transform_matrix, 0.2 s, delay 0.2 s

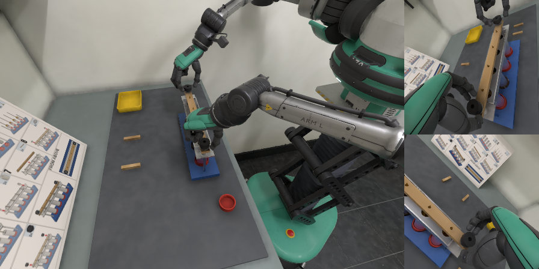R 534 -229 163, -1 0 -100, 98 20 -1, 37, tips 15 21 124, 24 73 125, 6 72 125, -10 40 65, -22 39 59. L 537 50 161, 1 0 -100, -65 76 -1, 37, tips 15 -21 124, 24 -72 125, 6 -73 125, -10 -41 65, -21 -39 59. Base. Camera 619 401 551, -15 -69 -71, -98 21 0
right matrix: -0.197 0.980 -0.008 0.534 0.980 0.197 0.004 -0.229 0.006 -0.007 -1.000 0.163; gripper: 0.037; thumb: 0.015 0.021 0.124; index: 0.024 0.073 0.125; middle: 0.006 0.072 0.125; ring: -0.010 0.040 0.065; little: -0.022 0.039 0.059
left matrix: -0.757 -0.653 0.007 0.537 -0.653 0.757 -0.003 0.050 -0.003 -0.007 -1.000 0.161; gripper: 0.037; thumb: 0.015 -0.021 0.124; index: 0.024 -0.072 0.125; middle: 0.006 -0.073 0.125; ring: -0.010 -0.041 0.065; little: -0.021 -0.039 0.059
base: 0.000 0.000 0.000

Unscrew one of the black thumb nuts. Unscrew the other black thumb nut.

right matrix: 0.532 0.847 -0.003 0.536 0.847 -0.532 -0.005 -0.228 -0.006 0.000 -1.000 0.163; gripper: 0.036; little: -0.021 0.039 0.059
left matrix: -0.999 0.046 0.009 0.538 0.046 0.999 -0.007 0.051 -0.009 -0.006 -1.000 0.161; gripper: 0.036; ring: -0.010 -0.040 0.066
